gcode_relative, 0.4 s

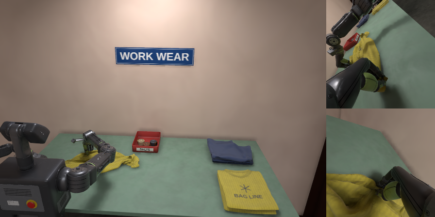R 655 -3 17, 0 1 -100, 87 50 1, 0, tips 15 35 126, 21 49 125, 3 51 126, -13 48 122, -27 49 109. L 344 160 65, 0 1 -100, -30 95 1, 0, tips 15 -37 125, 21 -53 126, 2 -49 126, -13 -48 122, -27 -49 110. Base. Camera -831 -663 994, 93 6 -37, 6 -100 0

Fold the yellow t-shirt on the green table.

T1 G91 G1 X-0.4 Y0.1 Z1.7 A0.0 B0.0 C0.0 S0.0
T1 M100 (thumb) -0.2 0.2 0.9
T2 G91 G1 X0.0 Y0.1 Z2.0
